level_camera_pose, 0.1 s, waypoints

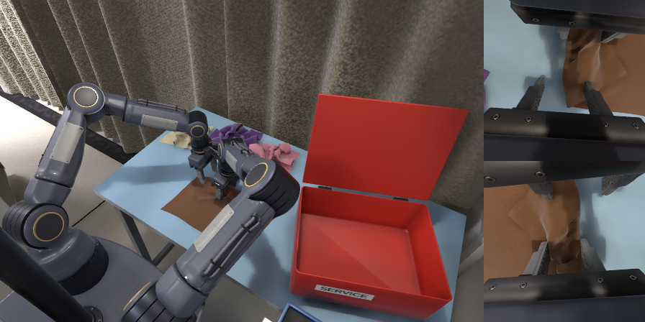R -64 847 680, -16 98 11, 53 -1 85, 47. L -119 835 742, 10 99 -6, -54 0 -84, 60. Base. Camera 868, 0 72 70, 100 0 0
R484712420484598511553499585047 L470709435510599494446500416060 B500500500

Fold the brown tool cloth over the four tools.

R484712420485598511553499585045
